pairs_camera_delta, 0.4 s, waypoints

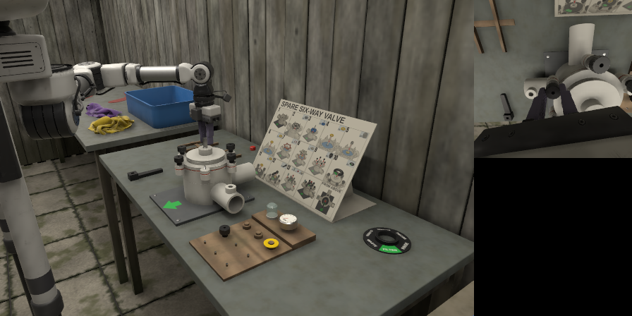R -103 -62 1214, 3 93 36, 68 25 -69, 26. Base. Camera 1310, -3 -93 -37

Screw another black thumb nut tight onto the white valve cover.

position x=+0 y=-1 z=+0 rotation rx=+0.6 ry=+17.5 rz=+6.7 grip=+15 | base forward=+0 left=+0 turn_left=+0.0
